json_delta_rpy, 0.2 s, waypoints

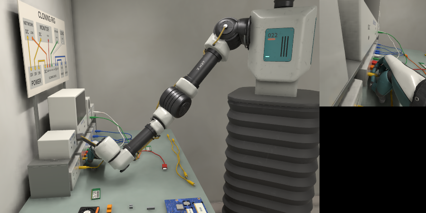R 288 -691 23, 4 -64 -77, -84 -44 31, 0, tips 14 36 106, 18 55 109, 7 45 62, -10 43 56, -22 42 51. Base. Camera 1030 65 470, -86 -46 -21, -47 88 0

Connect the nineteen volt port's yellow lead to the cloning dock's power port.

{"arm": {"position": {"x": 2.0, "y": -3.0, "z": 3.3}, "rotation": {"roll": -0.2, "pitch": -0.2, "yaw": 0.2}, "thumb": {"thumb_x": 6.9, "thumb_y": 24.4, "thumb_z": -16.9}, "index": {"index_x": 6.1, "index_y": -24.4, "index_z": -19.4}, "middle": {"middle_x": 0.0, "middle_y": -0.2, "middle_z": 0.7}, "ring": {"ring_x": -0.1, "ring_y": 0.2, "ring_z": -0.1}, "little": {"little_x": 0.3, "little_y": 0.0, "little_z": 0.0}}}
